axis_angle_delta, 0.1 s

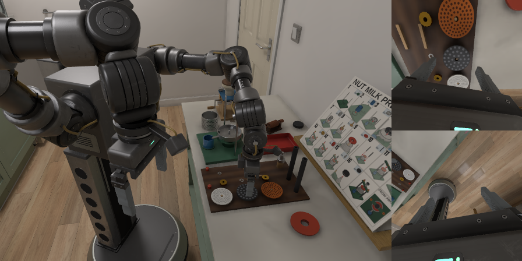R 422 -387 399, 0 0 -100, 0 -100 0, 110. L 563 10 79, 0 0 -100, 26 -97 0, 94. Base. Camera 647 -684 768, -31 76 -56, 93 37 -2

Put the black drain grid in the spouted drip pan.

right position: 0.0 0.0 0.0
left position: 0.0 0.0 -0.7; rotation: 0.95 -0.22 -0.21 0.1
base: 0.0 0.0 0.0
